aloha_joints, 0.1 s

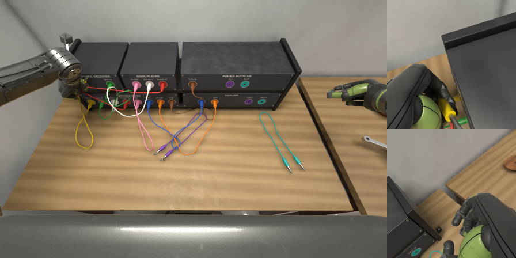R joints 74 99 -84 120 -129 38 -62, 462 -431 262, 54 52 -66, 56 -81 -18, 14, tips 17 26 106, 17 67 108, 6 43 74, -10 40 66, -22 39 59. L joints 81 58 -95 86 51 -77 139, 573 431 159, 41 -15 -90, 5 -98 19, 0, tips 13 -55 101, 24 -29 95, 6 -46 61, -10 -44 55, -22 -42 50. Torso joints 445. Base. Head 0 58. Camera 90 -5 639, 52 0 -85, 0 -100 0
[1.412, 1.015, -1.650, 1.499, 0.896, -1.345, 2.429, 0.00, 0.013, -0.055, 0.101, 0.024, -0.029, 0.095, 0.006, -0.046, 0.061, -0.010, -0.044, 0.055, -0.022, -0.042, 0.050, 1.283, 1.726, -1.467, 2.101, -2.247, 0.666, -1.079, 0.15, 0.017, 0.026, 0.106, 0.017, 0.067, 0.108, 0.006, 0.043, 0.074, -0.010, 0.040, 0.066, -0.022, 0.039, 0.059, 0.445, 0.000, 0.000, 0.000, 0.002, 1.017]

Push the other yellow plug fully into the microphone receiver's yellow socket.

[1.403, 1.057, -1.648, 1.539, 0.878, -1.331, 2.437, 0.00, 0.024, -0.072, 0.084, 0.025, -0.025, 0.090, 0.007, -0.046, 0.062, -0.010, -0.044, 0.055, -0.022, -0.043, 0.050, 1.284, 1.726, -1.467, 2.104, -2.249, 0.668, -1.077, 0.15, 0.017, 0.027, 0.107, 0.017, 0.067, 0.108, 0.006, 0.044, 0.074, -0.010, 0.041, 0.066, -0.021, 0.039, 0.060, 0.445, 0.000, 0.000, 0.000, 0.002, 1.017]
